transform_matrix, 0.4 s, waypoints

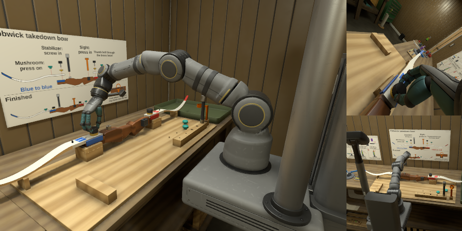R 582 141 118, 0 0 -100, -10 100 0, 24, tips 12 20 104, 20 56 105, 5 57 105. Base. Camera -30 577 388, 50 -82 -29, -85 -53 3
matrix: -0.995 -0.098 0.001 0.582 -0.098 0.995 0.004 0.141 -0.002 0.004 -1.000 0.118; gripper: 0.024; thumb: 0.012 0.020 0.104; index: 0.020 0.056 0.105; middle: 0.005 0.057 0.105
base: 0.000 0.000 0.000

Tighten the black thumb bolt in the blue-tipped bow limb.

matrix: -0.725 0.688 -0.005 0.582 0.688 0.725 -0.002 0.141 0.002 -0.005 -1.000 0.117; gripper: 0.009; thumb: 0.015 0.045 0.095; index: 0.018 0.041 0.100; middle: 0.005 0.043 0.099
